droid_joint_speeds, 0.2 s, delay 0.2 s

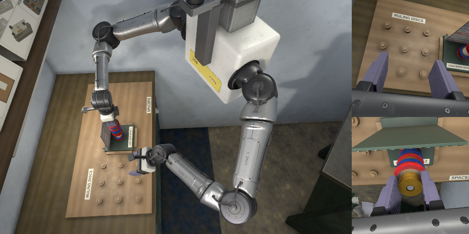R joints 67 38 -88 102 69 -82 -92, 490 -159 1066, 0 0 -100, -38 -93 0, 34. L joints 59 44 -93 118 12 -52 -111, 500 106 1087, 67 -37 -64, -49 -87 0, 66. Torso joints 563. Base. Camera 528 494 2068, -27 -43 -86, -85 53 -1

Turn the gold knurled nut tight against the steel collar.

[-0.11, -0.01, 0.15, 0.00, -0.07, -0.09, 1.13, 0.72, 0.00, 0.00, 0.00, 0.00, 0.00, 0.00, 0.00, 0.30, 0.000, 0.000, 0.000, 0.00]
